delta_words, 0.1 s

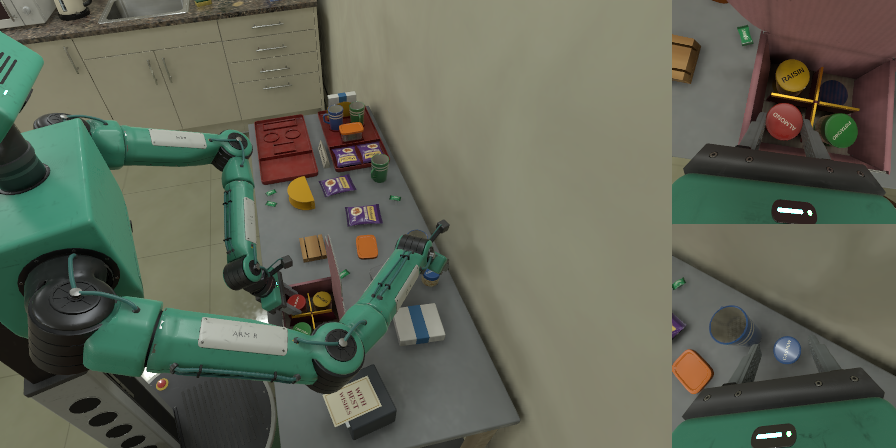R 225 947 729, 38 80 47, 78 -1 -63, 70. L -167 989 630, 49 86 12, 21 2 -98, 50. Base. Camera 1045, -4 73 68, 100 5 0

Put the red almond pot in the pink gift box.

L left 1 down 11 near 1 tipaway 0 close 4 B500500500
